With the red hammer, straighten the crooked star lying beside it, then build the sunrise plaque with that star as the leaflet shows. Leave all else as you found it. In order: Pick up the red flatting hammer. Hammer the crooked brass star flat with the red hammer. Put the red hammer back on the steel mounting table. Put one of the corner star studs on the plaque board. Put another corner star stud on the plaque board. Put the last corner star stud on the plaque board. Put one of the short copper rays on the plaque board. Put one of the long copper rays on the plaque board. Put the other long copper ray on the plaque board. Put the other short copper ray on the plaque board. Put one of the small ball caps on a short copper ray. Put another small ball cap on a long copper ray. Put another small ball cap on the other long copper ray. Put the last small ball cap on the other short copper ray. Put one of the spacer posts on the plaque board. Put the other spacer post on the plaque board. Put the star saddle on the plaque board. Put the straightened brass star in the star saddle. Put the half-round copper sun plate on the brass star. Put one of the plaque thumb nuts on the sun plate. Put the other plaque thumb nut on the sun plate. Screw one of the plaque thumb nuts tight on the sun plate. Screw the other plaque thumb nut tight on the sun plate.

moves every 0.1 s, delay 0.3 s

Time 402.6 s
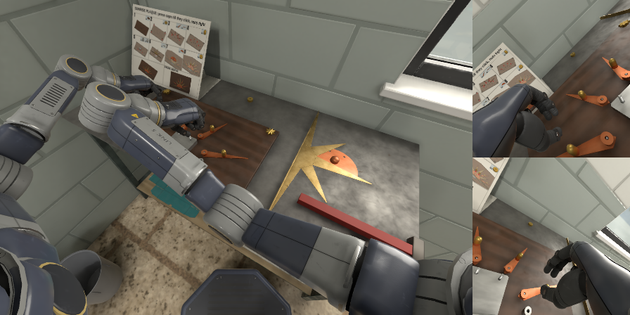C553 R464598347517597518569475568019t515530625i524564626m507564625r490540566l479539559e495591281 L422610390517597517431524432019t515470624i523436625m506436625r490460566l479461559e388572289 E500553

B500501499
R502499499 B500503494
B499507486
B499511478
B498514470
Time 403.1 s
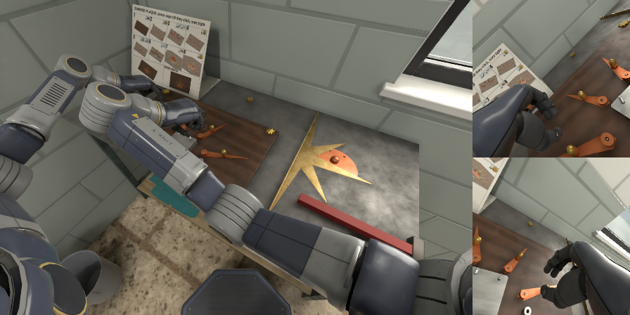C553 R464598347517597518569475568019t515530625i524564626m507564625r490540566l479539559e494592282 L422610390517597517431524432019t515470624i523436625m506436625r490460566l479461559e387572289 E500553

B498517463
B498521456
B498525449
B498527443
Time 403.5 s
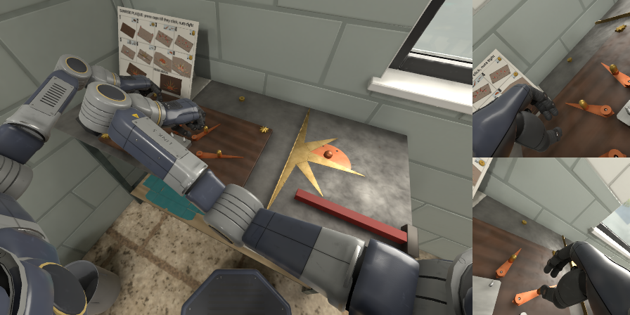C553 R464598347517597518569475568019t515530625i524564626m507564625r490540566l479539559e495592282 L422610390517597517431524432019t515470624i523436625m506436625r490460566l479461559e387572289 E500553

B498530438
B498532433
B498534429
B498536425
